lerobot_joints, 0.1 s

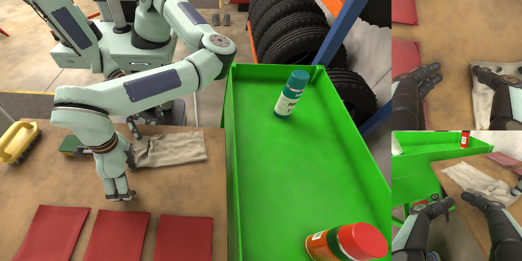R joints -43 64 -3 131 12 -67 92, 436 243 826, 46 72 -53, 85 -53 3, 48, tips 0 -16 177, 15 18 178, -15 90 178. L joints 39 85 84 88 122 -121 -83, 668 209 824, 3 0 -100, -99 -14 -3, 70, tips 0 47 177, 15 -45 178, -15 -45 178. Torso joints 491. Camera 872 433 1345, -60 -6 -80, -8 100 -2
{"right_j1.pos": -43.3, "right_j2.pos": 64.0, "right_j3.pos": -3.1, "right_j4.pos": 130.9, "right_j5.pos": 12.1, "right_j6.pos": -67.4, "right_j7.pos": 92.2, "right_grip.pos": 31, "right_thumb_x.pos": 0.0, "right_thumb_y.pos": -15.9, "right_thumb_z.pos": 176.8, "right_index_x.pos": 15.2, "right_index_y.pos": 18.5, "right_index_z.pos": 178.4, "right_middle_x.pos": -15.2, "right_middle_y.pos": 90.0, "right_middle_z.pos": 178.1, "left_j1.pos": 38.8, "left_j2.pos": 85.1, "left_j3.pos": 84.1, "left_j4.pos": 87.6, "left_j5.pos": 122.1, "left_j6.pos": -121.3, "left_j7.pos": -82.8, "left_grip.pos": 46, "left_thumb_x.pos": 0.0, "left_thumb_y.pos": 46.8, "left_thumb_z.pos": 176.8, "left_index_x.pos": 15.2, "left_index_y.pos": -45.3, "left_index_z.pos": 178.1, "left_middle_x.pos": -15.2, "left_middle_y.pos": -45.3, "left_middle_z.pos": 178.0, "t1.pos": 490.6}

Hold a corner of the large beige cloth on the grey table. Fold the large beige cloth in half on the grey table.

{"right_j1.pos": -43.3, "right_j2.pos": 61.7, "right_j3.pos": -2.5, "right_j4.pos": 131.4, "right_j5.pos": 11.5, "right_j6.pos": -64.6, "right_j7.pos": 92.5, "right_grip.pos": 29, "right_thumb_x.pos": 0.0, "right_thumb_y.pos": -16.1, "right_thumb_z.pos": 176.5, "right_index_x.pos": 15.2, "right_index_y.pos": 18.4, "right_index_z.pos": 178.3, "right_middle_x.pos": -15.2, "right_middle_y.pos": 82.0, "right_middle_z.pos": 181.1, "left_j1.pos": 39.2, "left_j2.pos": 85.6, "left_j3.pos": 84.1, "left_j4.pos": 88.1, "left_j5.pos": 120.8, "left_j6.pos": -120.8, "left_j7.pos": -82.9, "left_grip.pos": 45, "left_thumb_x.pos": 0.0, "left_thumb_y.pos": 45.2, "left_thumb_z.pos": 177.4, "left_index_x.pos": 15.2, "left_index_y.pos": -45.7, "left_index_z.pos": 178.1, "left_middle_x.pos": -15.2, "left_middle_y.pos": -45.2, "left_middle_z.pos": 178.0, "t1.pos": 490.3}
